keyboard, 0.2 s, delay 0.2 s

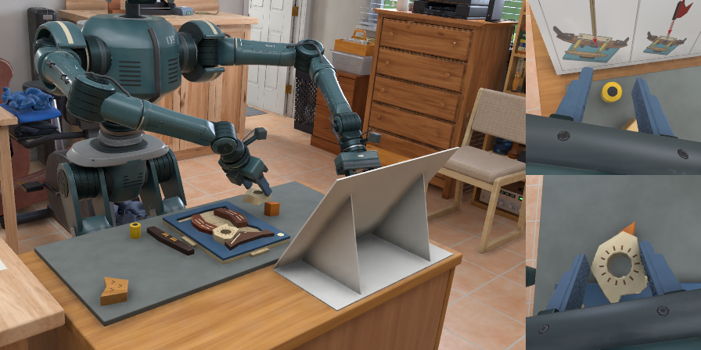R 24 536 1356, 42 76 50, 77 -1 -64, 54. L 307 549 1371, 24 75 -61, -94 1 -35, 43. Base. Camera 633, 2 35 94, 100 -7 0

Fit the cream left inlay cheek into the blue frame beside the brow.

R> a2 f1 s21 e8 x10
